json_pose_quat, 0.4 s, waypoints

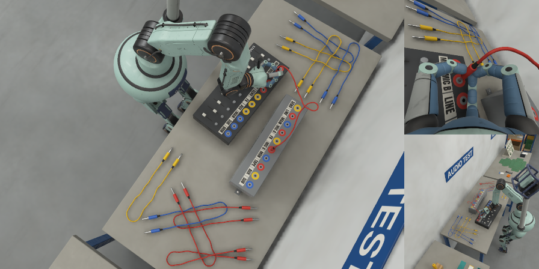R 427 241 947, 57 77 -29, 81 -58 8, 8, tips 0 -17 132, 7 7 130, -7 6 132. Base. Camera 433 -377 2143, -11 17 -98, 84 54 0
{"arm": {"position": [0.427, 0.241, 0.947], "rotation": [0.244, -0.702, -0.391, -0.543], "gripper": 0.008, "thumb": [0.000, -0.017, 0.132], "index": [0.007, 0.007, 0.130], "middle": [-0.007, 0.006, 0.132]}, "base": [0.000, 0.000, 0.000]}

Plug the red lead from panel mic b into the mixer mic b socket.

{"arm": {"position": [0.427, 0.240, 0.944], "rotation": [0.228, -0.723, -0.404, -0.512], "gripper": 0.000, "thumb": [0.001, 0.001, 0.120], "index": [0.001, -0.006, 0.121], "middle": [-0.004, -0.007, 0.125]}}
